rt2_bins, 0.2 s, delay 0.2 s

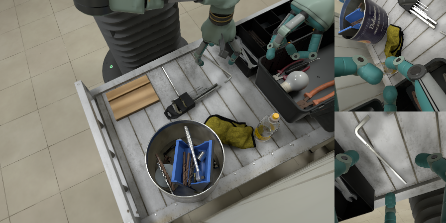R 469 130 56, -4 -3 -100, -80 -59 5, 85, tips 0 -57 147, 41 24 146, -41 24 146. L 631 178 197, 9 -75 -66, -94 17 -31, 9, tips 0 0 147, 16 -10 108, -16 -10 109. Base. Camera 858 -147 643, -43 9 -90, 44 89 -12

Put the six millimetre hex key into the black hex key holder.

0 129 129 128 129 126 125 167 128 135 124 122 124 125 134 125 125 128 128 128 128 128 128 238 128 128 128 128 128 128 128 128 128 128 128 128
